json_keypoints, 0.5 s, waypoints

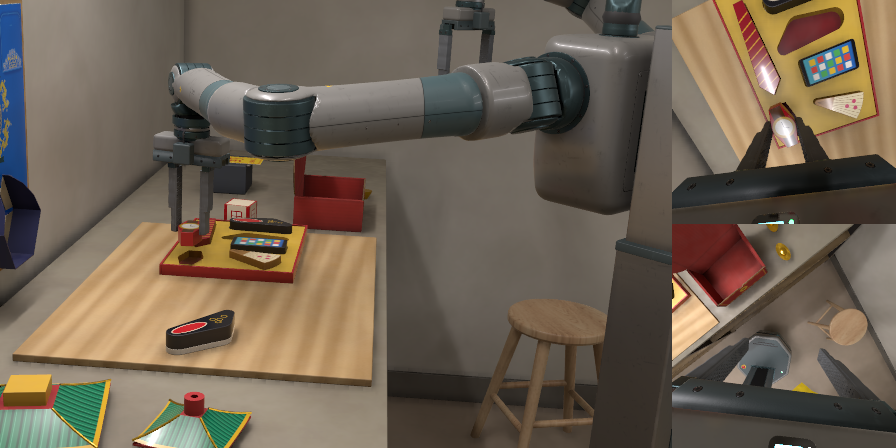R 504 -134 321, 0 0 -100, 0 -100 0, 128. L 532 576 86, 1 0 -100, -85 -53 -1, 43. Base. Camera -803 1483 545, 70 -67 -27, -68 -73 5
{"right": {"points": [504.2, -133.8, 440.5, 504.0, -59.9, 320.5, 503.9, -207.9, 320.6]}, "left": {"points": [531.0, 575.8, 206.2, 505.1, 559.2, 86.0, 558.7, 592.8, 86.5]}, "base": [0.0, 0.0, 0.000]}

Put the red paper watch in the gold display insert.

{"right": {"points": [504.5, -133.7, 440.4, 504.2, -59.8, 320.3, 504.2, -207.8, 320.5]}, "left": {"points": [521.9, 581.1, 198.9, 495.7, 565.9, 79.0, 548.7, 594.7, 78.9]}, "base": [0.1, 0.0, 0.000]}
